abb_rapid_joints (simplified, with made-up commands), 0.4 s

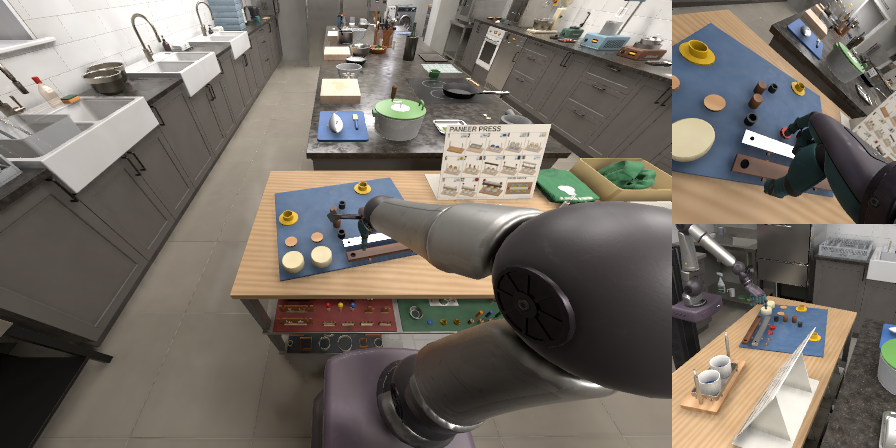R joints -9 3 2 125 -27 18 36, 463 67 970, 0 -1 -100, 100 -3 0, 52, tips 15 1 124, 15 93 126, 6 43 74, -10 40 65, -22 39 59. Torso joints 626. Base. Head 0 48. Camera 20 154 1511, 67 0 -74, 0 -100 0
MoveAbsJ [-9.3,2.8,1.7,124.8,-26.7,17.9,35.5], v10, fine, tool0;
g_MoveTo 52.2;
Set_thumb [15.1,0.8,124.5];
Set_index [15.3,92.9,125.6];
Set_middle [6.1,43.2,74.2];
Set_ring [-9.9,39.9,65.2];
Set_little [-21.5,39.4,58.8];
Set_torso [626.4];
Set_base [0.0,0.0,0.0];
Set_head [-0.1,47.9];

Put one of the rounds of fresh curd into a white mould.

MoveAbsJ [-25.0,9.3,4.2,123.7,-49.7,18.6,66.5], v300, fine, tool0;
g_MoveTo 54.1;
Set_thumb [15.1,-0.9,124.2];
Set_index [15.4,93.9,125.3];
Set_middle [6.1,43.2,74.4];
Set_ring [-9.9,39.9,66.1];
Set_little [-21.5,39.3,59.7];
Set_base [0.0,0.2,0.0];
